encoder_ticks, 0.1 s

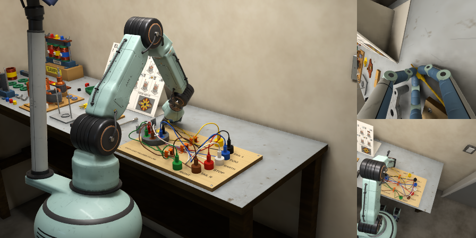R joints 0 30 111 88 38 43, 535 151 15, 38 61 -69, -36 -59 -72, 6, tips 0 -8 145, 12 4 146, -11 4 146. Torso joints 241. Base. Camera -943 -977 782, 75 54 -38, 57 -82 -5
2050,2389,3308,3055,2476,2540,6,0,-8,145,12,4,146,-11,4,146,241,0,0,2048

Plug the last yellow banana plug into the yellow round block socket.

2049,2391,3306,3055,2475,2540,0,0,1,141,-2,-1,138,4,-2,138,241,0,0,2048
